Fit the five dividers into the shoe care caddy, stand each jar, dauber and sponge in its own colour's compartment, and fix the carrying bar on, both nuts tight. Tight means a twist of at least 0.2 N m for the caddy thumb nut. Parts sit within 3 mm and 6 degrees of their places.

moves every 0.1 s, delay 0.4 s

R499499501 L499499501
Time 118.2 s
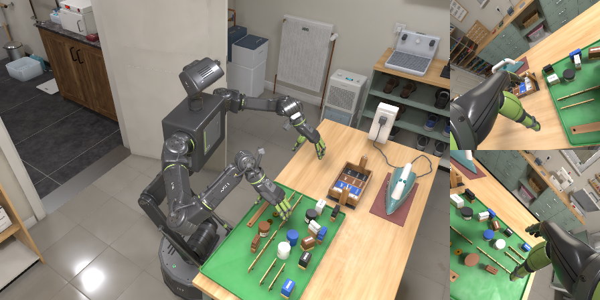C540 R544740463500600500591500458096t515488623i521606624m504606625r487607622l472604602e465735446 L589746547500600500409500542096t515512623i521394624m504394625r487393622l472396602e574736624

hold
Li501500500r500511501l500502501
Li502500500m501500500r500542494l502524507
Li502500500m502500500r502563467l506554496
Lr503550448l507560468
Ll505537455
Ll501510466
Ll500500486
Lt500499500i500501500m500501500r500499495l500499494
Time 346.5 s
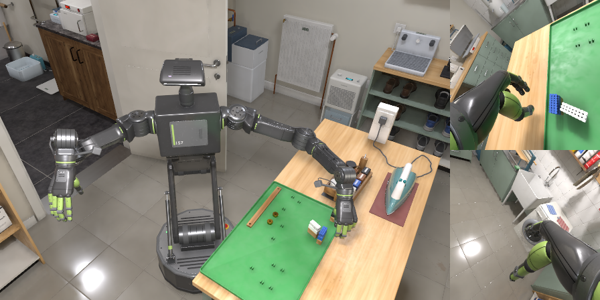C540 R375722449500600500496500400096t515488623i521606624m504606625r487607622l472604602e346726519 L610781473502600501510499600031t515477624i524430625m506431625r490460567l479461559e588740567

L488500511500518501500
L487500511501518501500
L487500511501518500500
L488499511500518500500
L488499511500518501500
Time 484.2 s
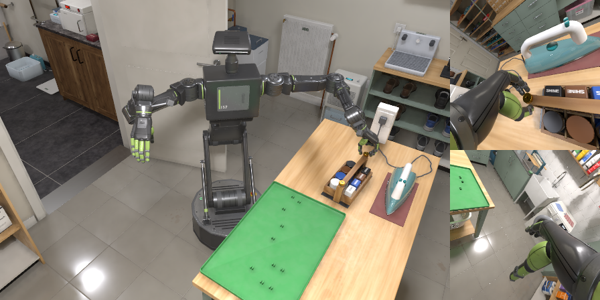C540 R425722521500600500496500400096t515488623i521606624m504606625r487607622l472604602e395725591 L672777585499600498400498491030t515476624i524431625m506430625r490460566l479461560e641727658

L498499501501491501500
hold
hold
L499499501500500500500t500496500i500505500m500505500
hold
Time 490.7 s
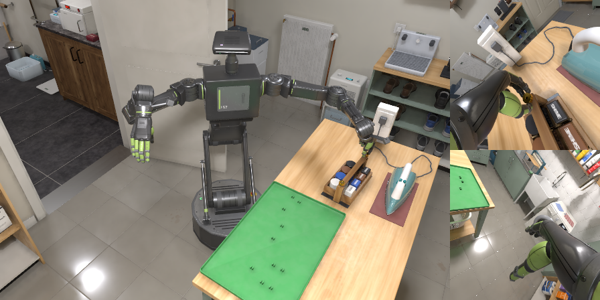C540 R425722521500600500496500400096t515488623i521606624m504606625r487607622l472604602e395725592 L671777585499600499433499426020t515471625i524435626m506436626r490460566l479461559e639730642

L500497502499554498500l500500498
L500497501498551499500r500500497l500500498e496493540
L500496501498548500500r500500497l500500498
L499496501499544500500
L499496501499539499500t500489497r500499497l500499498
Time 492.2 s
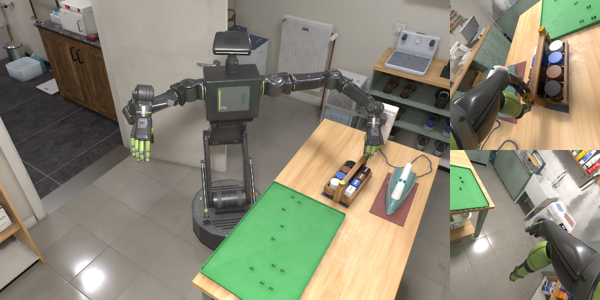C540 R425722521500600500496500400096t515488623i521606624m504606625r487607622l472604602e395725591 L672778585499600500523500597018t515468624i524435626m506436625r490458556l478459551e641726669

L497498501500520500500i499505498m500504498
L498497502500510499500t501496500i500501500m500501500
L499498502t501499500i501498500m500499500
L499498502501494500500t501501500i501496501m500496501
L499498502501485500500t500504500i500495500m500495500
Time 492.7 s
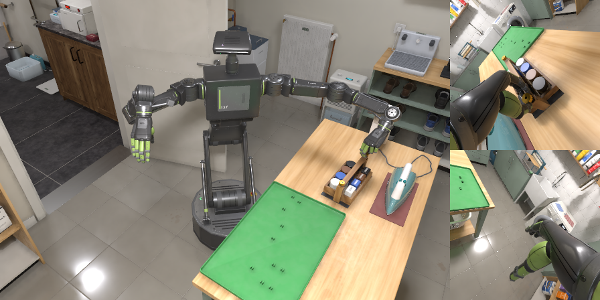C540 R425722520500600500496500400096t515488623i521606624m504606625r487607622l472604602e395725592 L672778585498600498583502556019t514470624i523436625m506437625r490457556l478459551e639727644

L499498502501472500500
L499498502500460500500i500497500r500501502l500501501
L499498502500455501500t501502500i500499500m500499500r500501504
L498497501500455501500l501502505
L498498500500456501500r500501506l501501504e497495539
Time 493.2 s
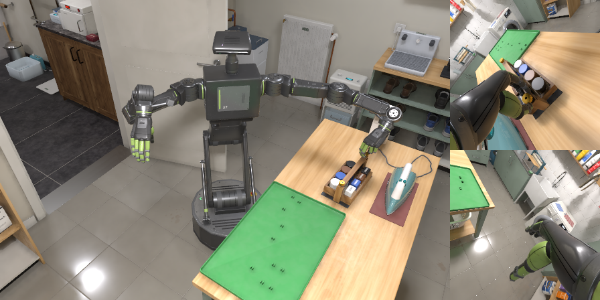C540 R425722521500600500496500400096t515488623i521606624m504606625r487607622l472604602e395725592 L672777585499600499580501560024t515472624i524432626m506433626r490457556l478459551e640727647

L498498500500459500500t500501500
L499498500500462500500r500501505l500500502
L499498501500463501500r500500502e498498514
L498498501499464501500r500500502l500500502
L498498501499464500500
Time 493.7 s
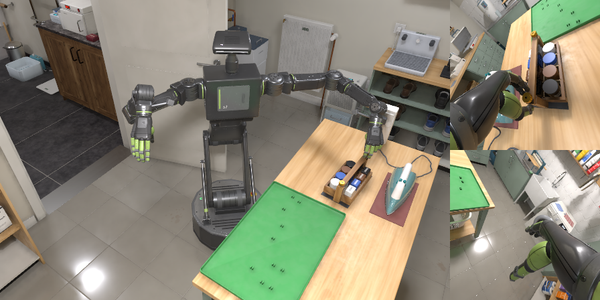C540 R425722521500600500496500400096t515488623i521606624m504606625r487607622l472604602e395725591 L672778585499600500504500600030t515475624i524430625m506430625r490459562l479461556e639724676

L499499501501463501500l500500502
L499498500500458501500
L499499500500454500500
L500499500501450501500
L499500500501447502500
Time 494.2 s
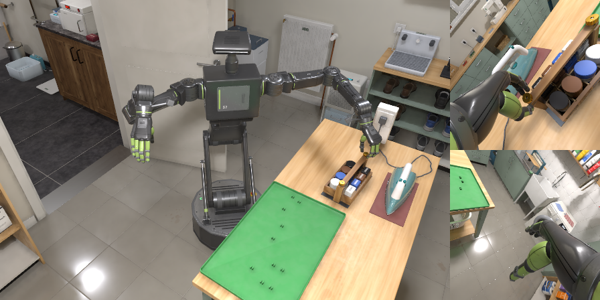C540 R425722521500600500496500400096t515488623i521606624m504606625r487607622l472604602e395725591 L671778585499600499439500579030t515476624i524430625m506430625r490460566l478461558e639723679

L499500500501445501500l501500500
L499500500502445501500
L499500501502445502500e496505447
L498500501502446502500
L498498501501462501500
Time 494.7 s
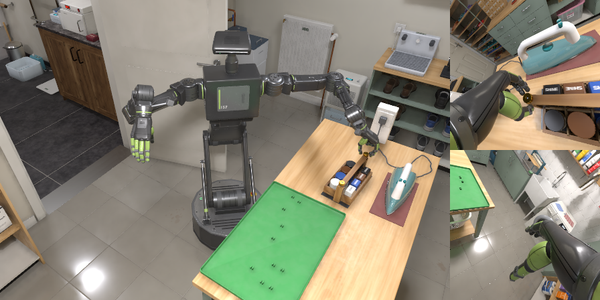C540 R425722521500600500496500400096t515488623i521606624m504606625r487607622l472604602e395725591 L671777585498600498400499509030t515476624i524430625m506430625r490460566l478461559e641726666

L497500501501484501500
L499499502
hold
Lt500499500i500503500m500503500
Lt500496500i500505500m500505500
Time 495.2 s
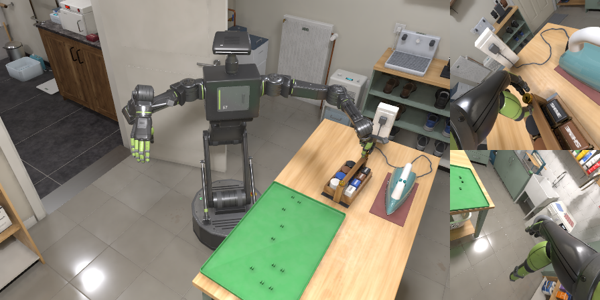C540 R425722520500600500496500400096t515488623i521606624m504606625r487607622l472604602e395725592 L672777584499600498434498425030t515476624i524430625m506430625r490460566l479461559e639729642

L499499500500499500500i500505500m500505500
L499499501500501500500t500496500i500505500m500505500
L499499501500505500500t500497500i500505500m500505500
L499499501499521499500t500496500i499501500m500501500
L499498501499541499500t500497499i499503499m500502499
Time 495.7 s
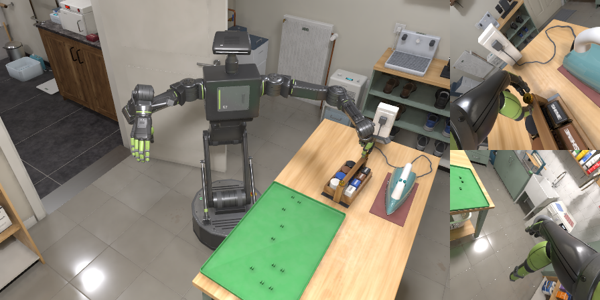C540 R425722521500600500496500400096t515488623i521606624m504606625r487607622l472604602e395725592 L672777585499600499436498423025t515473624i524434625m506434625r490460566l479461559e638729640

L499498501499552499500t500492498i499506498m500504498r500500498l500500498
L500498501499554499500t501487496i499509497m500507497r500500497
L499497501499554499500i499509497r500500497l501500497
L499497501499554499500t501487496i498510497r500500497
L499497501499552499500r500500497l501500498
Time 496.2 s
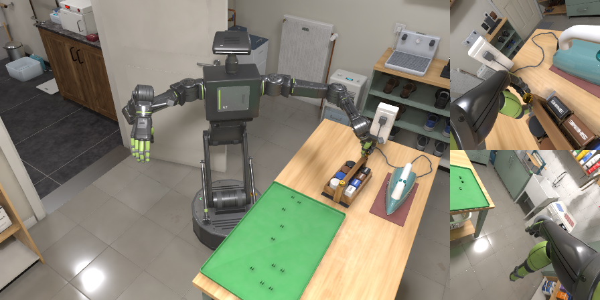C540 R425722521500600500496500400096t515488623i521606624m504606625r487607622l472604602e395725592 L672778585499600499410498457020t515471624i524435626m506437626r490460566l479461559e641728654

L498496501498548499500t500488497r500500497l500500498
L498496501498545499500r500500497l500500498
L498497501499540500500e498500513
L499497501499537500500m499507497r500499497l500499498
L499496501499536500500
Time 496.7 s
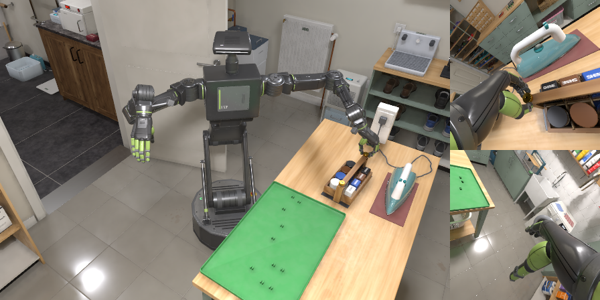C540 R425722521500600500496500400096t515488623i521606624m504606625r487607622l472604602e395725591 L672778585499600500416499554018t516469624i524435626m506438625r490460561l479460555e639723677

L499497502499537500500
L499497502499537500500r499499499l500499499
L499497501499539500500
L499497501499544500500
L499497501499547500500r500499499l500499499
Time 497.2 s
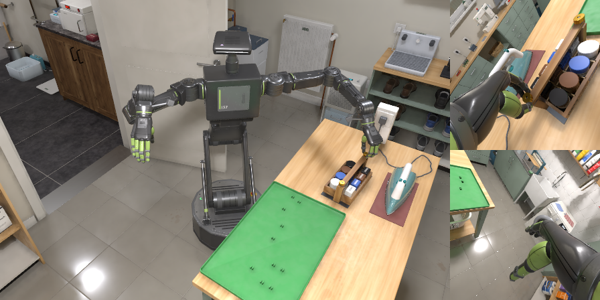C540 R425722521500600500496500400096t515488623i521606624m504606625r487607622l472604602e395725592 L672778585499600500475500597018t515469624i524435626m505438625r491459557l479460552e639723678

L498497501499546500500
L498498501499544499500
L498498501499536499500
L498498502500523500500t500489497r500499500
L498498502500512500500t500495499i500505499m500503499
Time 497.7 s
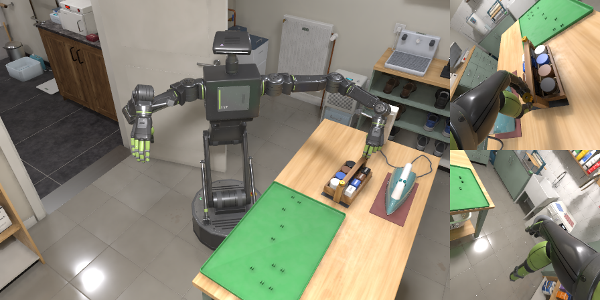C540 R425722521500600500496500400096t515488623i521606624m504606625r487607622l472604602e395725592 L672778585499600499545501589017t515469624i524435626m505438625r490458557l478458551e641726665

Lt501500500i500499500m500499500r500501500
L498498502501496500500t501502500i500497500m500497500r500501500
L498498502501487500500t500504500i499495500m500496500
L499498502500475500500t500505500i500495500m500494500r500501502l500501502
L499498501500462500500i500497500m501495500r500501503l500501503
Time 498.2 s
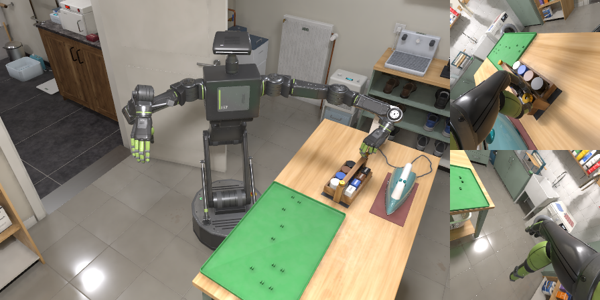C540 R425722520500600500496500400096t515488623i521606624m504606625r487607622l472604602e395725592 L672778585499600498585502552018t515470624i524436626m505438625r490457556l478458551e639728642

L499497501500455501500m501497500r500501507l500501504
L498497501500454501500r500501506l500501504
Re500500499 L498498501500455501500e496495541
L498498500500458501500r500500502
L498498500499462501500r500500502l501500502
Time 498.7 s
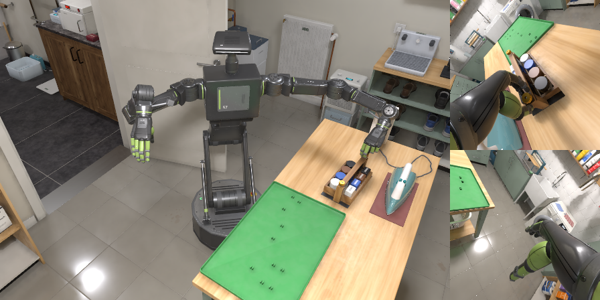C540 R425722521500600500496500400096t515488623i521606624m504606625r487607622l472604602e395725592 L672778585499600500562501579030t515475624i524430626m505431626r490459558l478459552e641727658

L498498500499463500500r500500502
L498498501500463500500e499498509
L498498501500464501500l500501501
L499498500500464501500
L499500500500459501500
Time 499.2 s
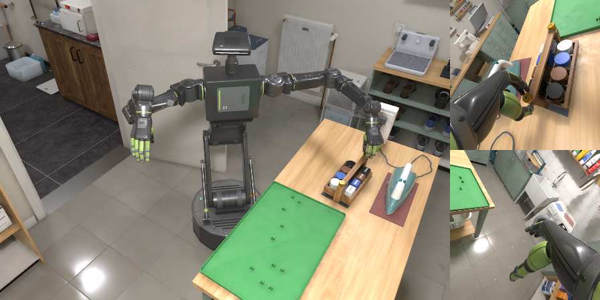C540 R425722521500600500496500400096t515488623i521606624m504606625r487607622l472604602e395725591 L672778585499600500478500598031t515476624i524430626m506430626r490460565l478460557e639723679

L500499500500455500500l501500501
L500498500501451501500
L499499500501448501500
L499500500501446501500e504510452
L499500501501445502500
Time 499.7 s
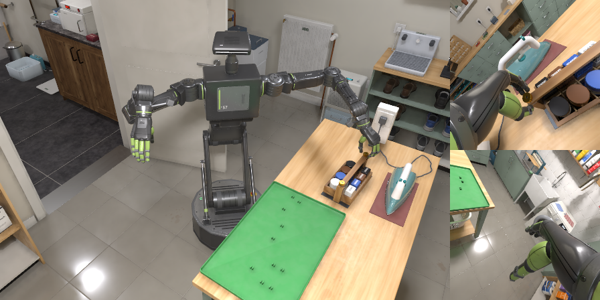C540 R425722521500600500496500400096t515488623i521606624m504606625r487607622l472604602e395725592 L671778585498600499419499558031t515476624i524430626m506430626r490460566l478461559e640724675

L499500501502445502500e496507448
L498501501502445502500
L498499500502457501500
L498499501501480501500
hold
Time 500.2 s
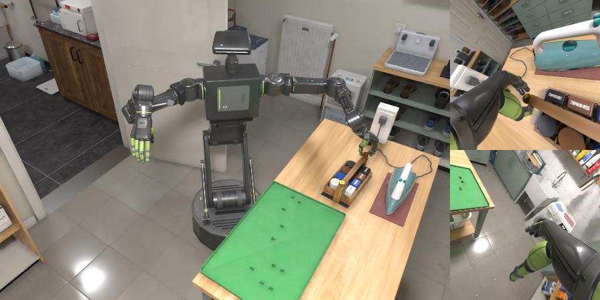C540 R425722520500600500496500400096t515488623i521606624m504606625r487607622l472604602e395724592 L672777585499600498407498463031t515476624i524430626m506430626r490460566l479460559e640728651

L499499503500499500500
hold
L499499500
Lt500495500i500506500m500505500
hold
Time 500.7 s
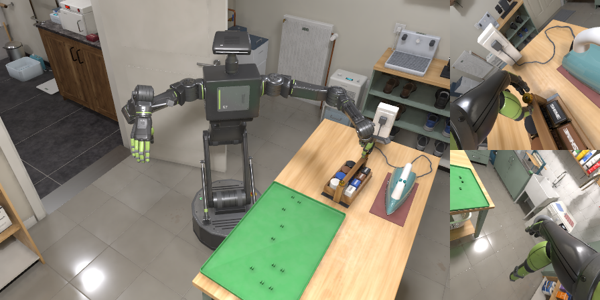C540 R425722521500600500496500400096t515488623i521606624m504606625r487607622l472604602e395724592 L672777585499600499436498423031t515476624i524430626m506430626r490460566l479460559e638730641

L499499501500501500500i500506500m500506500
L499499501500504500500t500496500i500502500m500506500
L500499501500517500500t500496500
L500498501499537499500t501496499i499505499m500502499
L499498502499550499500t501492498i499507498m500503498r500500497l500500497
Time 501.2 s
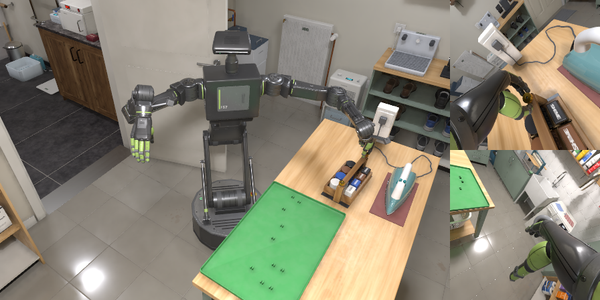C540 R425722520500600500496500400096t515488623i521606624m504606625r487607622l472604602e395724592 L671778584499600499436499423023t515472624i524434626m506434626r490460566l479460559e638730641

L499498502499554499500t501491497i499507498
L499497501499554499500t500490497i499508498m500504498r500500497
L499497501499554499500t499489497r500500497l500500498
L499497501498553499500t499488496i499509497m500505497r500500497l501500498e497491542
L499496501498549499500m500505498r500500497l501499498
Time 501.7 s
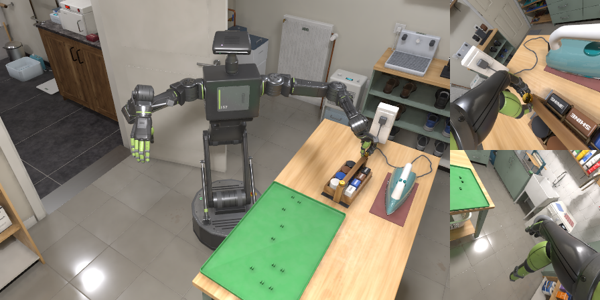C540 R425722521500600500496500400096t515488623i521606624m504606625r487607622l472604602e395724592 L672778585499600499404498472019t516470624i524435626m506437625r490460564l479460558e641727658

L499496501499545499500r500500497l500499498
L499497501499541500500l500500498
L499496501498538500500r500499498l500500498e499502509
L499496502498536500500
L499496502499536500500
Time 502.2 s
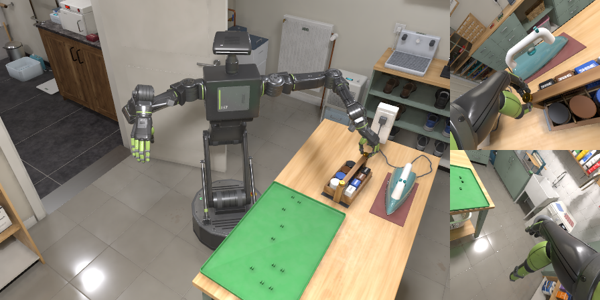C540 R425722521500600500496500400096t515488623i521606624m504606625r487607622l472604602e395725592 L672778585499600500424499565018t515469624i524435626m506437625r491460560l479460554e639723678

L499496501499536500500t501490497i498510497m500507497r499499499l500499499
L499497501499537500500
L499496501499542500500
L499496501499546500500r500499499
L498497501499546500500
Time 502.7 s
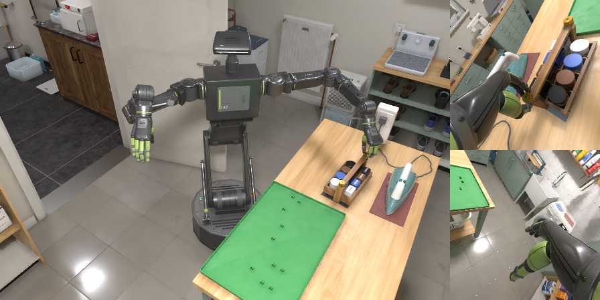C540 R425722521500600500496500400096t515488623i521606624m504606625r487607622l472604602e395724592 L672778585499600500479500598018t515469623i524435626m506436625r491459558l479460552e639724679

L498497501499545499500
L498498501499539499500
L498498502499526500500
L498497502500515500500t501493499i499506499m500504499
L498498502t500499500i500501500m500501500
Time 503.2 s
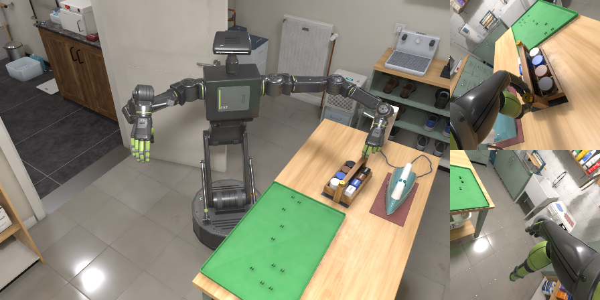C540 R425722521500600500496500400096t515488623i521606624m504606625r487607622l472604602e395724592 L672778585499600499555501583018t515469624i524435626m506437625r490458556l478459551e641726661

L498498502501499500500t500501500i500498500m500498500
L498498502501490500500t500503500i500496500m500496500
L499498502501479500500t501504500i500495500m500495500
L499498502500465500500
L499497501500456501500t500501500m500497500r500500501l500500501
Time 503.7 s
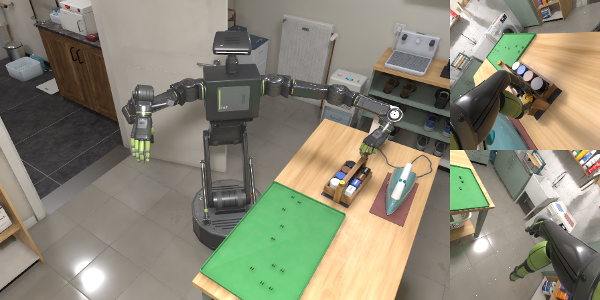C540 R425722521500600500496500400096t515488623i521606624m504606625r487607622l472604602e395724592 L672778585499600498585502552020t514471624i524435626m506437626r490458556l478459551e639728643

L498497501500454501500t500501500r500500503
L498498500500455501500r500501503l501503503
L498498500500457501500t500501500r500503504l501502505e496495535
L498498500499461500500t500501500r500501506l500501503
L498498500499463500500l500500502
